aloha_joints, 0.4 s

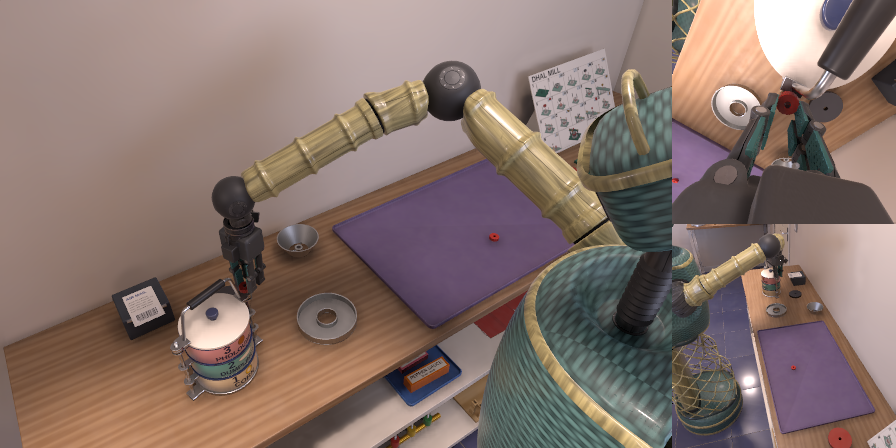R joints 116 3 61 84 -60 -69 -38, 740 196 215, 0 0 -100, 95 30 0, 25. Torso joints 729. Base. Camera -46 583 1087, 59 -49 -65, -65 -76 -3
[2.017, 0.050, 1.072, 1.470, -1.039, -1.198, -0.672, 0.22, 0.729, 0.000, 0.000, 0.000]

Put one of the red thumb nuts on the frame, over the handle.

[2.040, 0.038, 1.035, 1.480, -1.004, -1.163, -0.418, 0.02, 0.728, 0.000, 0.000, 0.000]
